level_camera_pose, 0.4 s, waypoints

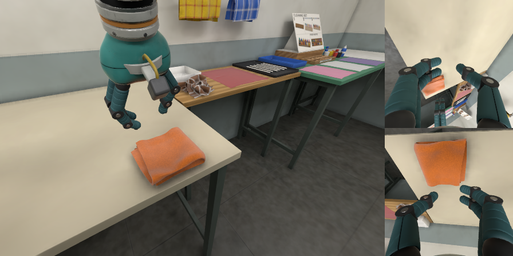R -84 144 262, -11 93 35, -84 10 -53, 42, tips 0 -30 146, 12 29 147, -12 29 147. L -323 127 136, 1 84 55, -47 -48 74, 28, tips 0 23 145, 12 -22 147, -12 -22 146. Base. Head -31 34. Camera 1061, 0 56 83, 100 0 0
R479536316489593535416510447042t500500500i500500500m500500500 L419532284501584555453452574028t500500500i500500500m500500500 B500500500 E500500

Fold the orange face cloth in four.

R496539328477597499417480448045t500497500i500502500m500503500 Lm500499500
